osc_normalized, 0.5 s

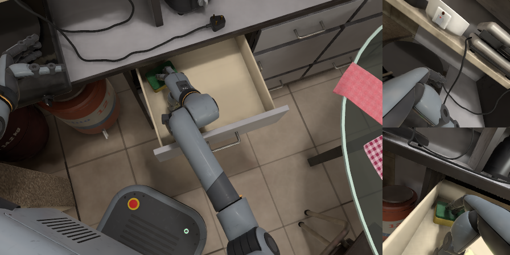R 510 122 31, -9 32 -94, 75 65 15, 96, tips 17 -13 122, 29 107 123, 6 109 124, -13 40 67. L 399 358 279, 83 -38 -40, -31 -92 24, 96, tips 17 13 122, 29 -106 124, 6 -107 125, -18 -107 121. Camera 239 -101 947, 22 11 -97, 44 -90 -1

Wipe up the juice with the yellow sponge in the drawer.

[-0.178, -0.143, -0.004, 0.000, 0.000, 0.000, -1.00, 0.000, 0.000, 0.000, 0.000, 0.000, 0.000, 0.000, -0.020, 0.008, 0.000, 0.000, 0.000, 0.000, 0.000, 0.000, 0.000, 0.000, 0.000, -1.00, 0.000, 0.000, 0.000, 0.000, 0.000, 0.000, 0.000, 0.000, 0.000, 0.000, 0.000, 0.000]
